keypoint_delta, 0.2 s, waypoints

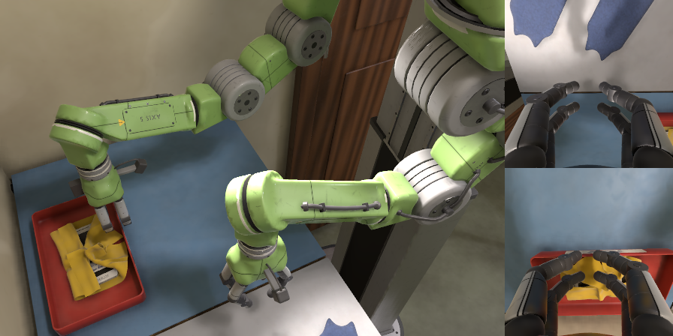R -282 752 524, 0 100 0, 44 0 -90, 15, tips 18 -17 144, 18 14 143, -18 15 143, -18 -14 144. L 11 719 348, 0 100 0, -91 0 -41, 29, tips 19 22 146, 18 -22 147, -18 -22 147, -18 22 146. Base. Camera 820, 1 75 66, 100 -1 0

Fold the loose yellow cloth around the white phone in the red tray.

R499511503496499509504499493t500495502i500508503m500507503r500492503 L500500500496500498504500501t500501500i500500499m500500500r500500501 B500500500
